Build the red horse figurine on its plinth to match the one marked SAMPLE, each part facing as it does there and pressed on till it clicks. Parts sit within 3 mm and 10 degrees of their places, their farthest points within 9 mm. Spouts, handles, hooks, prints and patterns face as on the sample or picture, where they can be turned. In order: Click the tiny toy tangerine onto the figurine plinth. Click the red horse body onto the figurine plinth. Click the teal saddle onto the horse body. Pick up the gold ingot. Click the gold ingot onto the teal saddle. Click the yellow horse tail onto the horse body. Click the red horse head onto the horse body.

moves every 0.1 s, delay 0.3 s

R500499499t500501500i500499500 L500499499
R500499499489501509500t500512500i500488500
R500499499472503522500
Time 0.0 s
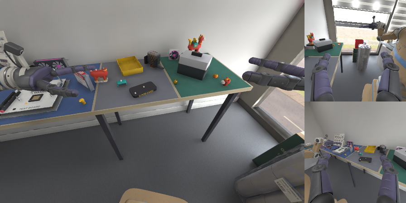C545 R553530302422507563563518576126t500426646i500574647e631567234 L451546317599507510511488401126t500575646i500426647e371574266

R501499498461504531500t500511500i500489500
R501498498459504533500t500507499i500490499
R500498499458503534500t500506500i500489500
R500499499458503534500t500505500i500489500
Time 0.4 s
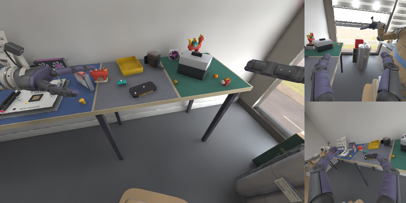C545 R553530302423507563554560559108t500437646i500562647e632567234 L451546317599507510511488401126t500575646i500426647e371574266

R500499498458504533500t500506500i500488500
R500499498457504533500t500507500i500489500
R500499499457504534500t500508500i500489500e498502503
R500499499459504533500t500508500i500488500
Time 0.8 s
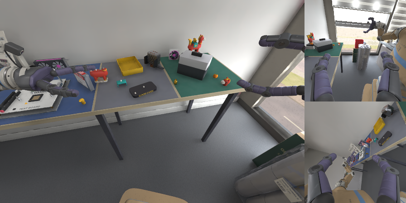C545 R553530302422507563505600495085t500446646i500548647e632566233 L451546317599507510511488401126t500575646i500426647e371574266

R500499499458504534500t500508500i500489500
R500499498459504533500t500508500i500495500
R504500501465505525500t500508500i500496500
R510501507477506510500t500510500
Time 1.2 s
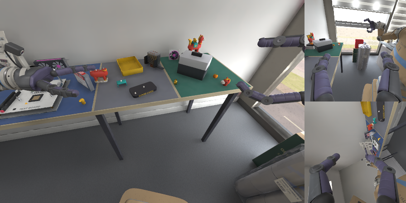C545 R553531303422507563463576446065t500454646i500536647e631567233 L451546317599507510511488401126t500575646i500426647e371574265

R515505511484507501500t500503500i500492499
R518511513485508498500t500510498i500481495
R520517515485509497500t500504499i500495499
R522522516485510498500t500503500i500505501
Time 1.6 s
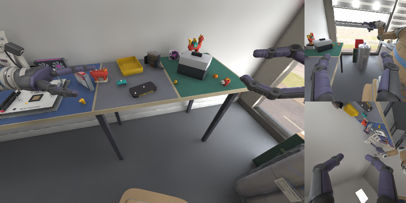C545 R557532306426516566443539427051t500464646i500532647e634561234 L451546317599507510511488401126t500575646i500426647e371574266

R523525517486510498500
R524528518486510498500e503491499
R522528517488510498500e502492500
R520527515490510498500e500497502 L500498498
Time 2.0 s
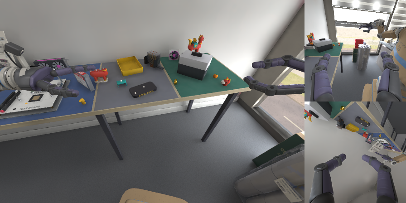C545 R566542313436533570434524429045t500468646i500529646e635556235 L451546317599507510511488401126t500575646i500426647e371574266

R516524512491508499500e501496500
R513519509493507499500e501496500
R510513506495505499500e499498504
R506508504497503499500
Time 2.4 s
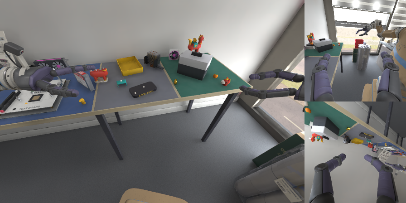C545 R575555320446546571426514435047t500468646i500532647e636553234 L451546317599507510511488401126t500575646i500426647e371574265

R503504502
R501500500500501500500
R500499499
hold
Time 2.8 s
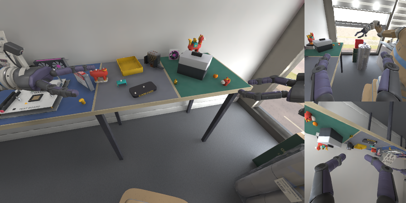C545 R578560323451550571422512438047t500468646i500532647e635553235 L451546317599507510511488401126t500575646i500426647e371574265

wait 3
R500497498
hold
R500498498
hold
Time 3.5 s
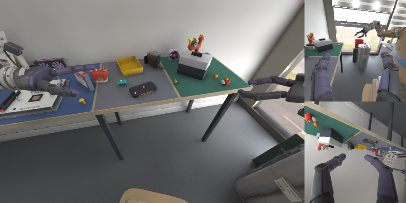C545 R578560323451550571422511439047t500468646i500532647e635553235 L451546317599507510511488401126t500575646i500426647e371574265

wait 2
B504500500
B511500500
B518501500
B524501501
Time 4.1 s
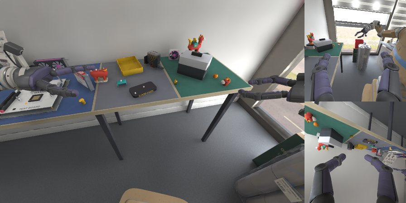C545 R578559323451550572422511439047t500468646i500532647e636553235 L451546317599507510511488401126t500575646i500426647e371574266

B531501501
B536502500
B540502500
B545502501
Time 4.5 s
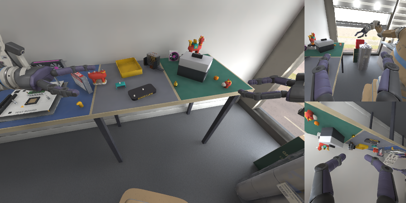C545 R579559323451550571422511439047t500468646i500532647e636553237 L451546317599507510511488401126t500575646i500426647e372574268

B547502501
B548502501
B548502501
B546502501
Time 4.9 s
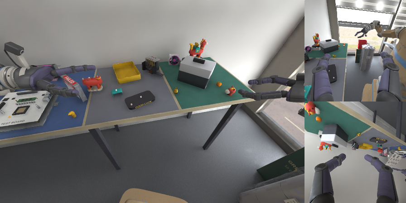C545 R578559323451550571422511439047t500468646i500532647e636553235 L451546317599507510511488401126t500575646i500426647e371574266

B545502500
B542502500
B538502501
B532501501
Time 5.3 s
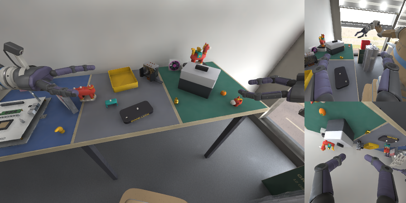C545 R578559323451550571422511438047t500468646i500532647e636553236 L451546316599507510511488401126t500575646i500426647e372574268

B526501500
R500498497500500500500 B521501500
R500499499 B513500500
B505500500
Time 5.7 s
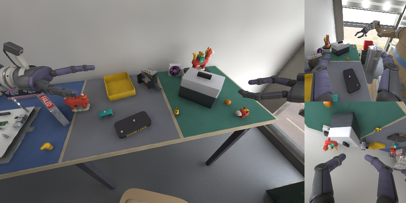C545 R578559322451550571422511438047t500468646i500532647e636553234 L451546316599507510511488401126t500575646i500426647e371574265

hold
hold
hold
hold
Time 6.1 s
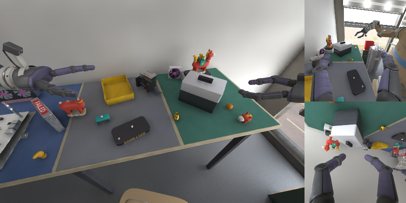C545 R578559322451550571422511438047t500468646i500532647e636553234 L451546316599507510511488401126t500575646i500426647e371574265

hold
hold
R505506503498502500500
R510514508495505499500
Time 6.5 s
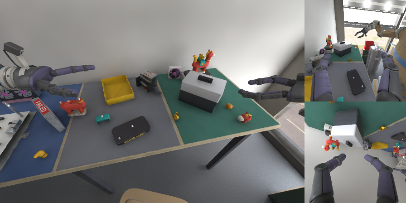C545 R578559323451550571422511438047t500468646i500532647e635553235 L451546317599507510511488401126t500575646i500426647e371574265

R513521511493508499500
R516526513492510499500e498499506
R519531515491511499500e497499508
R520532516490513498500e494502514
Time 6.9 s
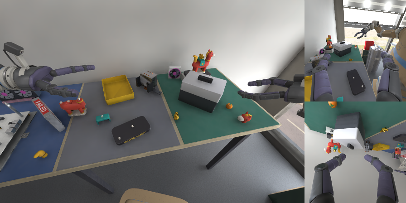C545 R581564326455554571419509442047t500468646i500532647e635554237 L451546317599507510511488401126t500575646i500426647e371574265

R517532516490514498500e493499517
R515529514491514498500e493498516
R513525512491514498500e493497516
R510521510492513498500e493495516
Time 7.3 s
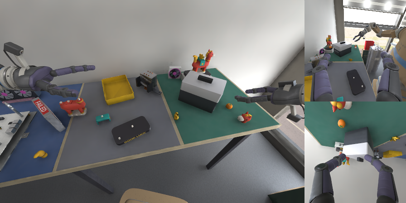C545 R590578333468565569410502456047t500468646i500532647e633553241 L451546317599507510511488401126t500575646i500426647e371574265

R507516508494511498500e492496516
R505511506496508499500e493497513
R503508505497505499500e496498508
R502507504e498499504
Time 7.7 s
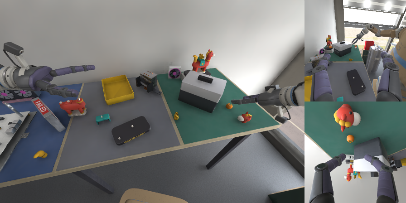C545 R596591338484575564403500476047t500468646i500532647e630552248 L451546316599507510511488401126t500575646i500426647e371574265

R502504502500501500500
R501501500
hold
hold
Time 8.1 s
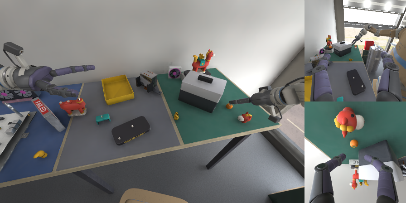C545 R597594341487577563402500481047t500468646i500532647e629551250 L451546316599507510511488401126t500575646i500426647e371574265

hold
R501507502
R501515506
R500518508
